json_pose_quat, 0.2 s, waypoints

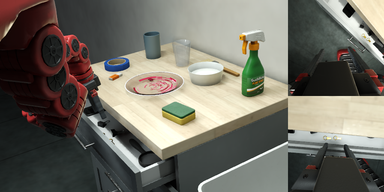R 616 -55 133, 16 -15 -97, -71 -71 -1, 55. L 683 202 266, 0 0 -100, 0 -100 0, 80. Camera -449 -575 730, 86 28 -43, 27 -96 -10
{"right": {"position": [0.616, -0.055, 0.133], "rotation": [0.039, 0.918, -0.380, 0.105], "gripper": 0.055}, "left": {"position": [0.683, 0.202, 0.266], "rotation": [0.001, 1.000, 0.000, -0.001], "gripper": 0.080}}

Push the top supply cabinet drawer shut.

{"right": {"position": [0.582, 0.029, 0.133], "rotation": [0.044, 0.918, -0.380, 0.108]}, "left": {"position": [0.683, 0.203, 0.267], "rotation": [0.001, 1.000, 0.000, 0.000]}}
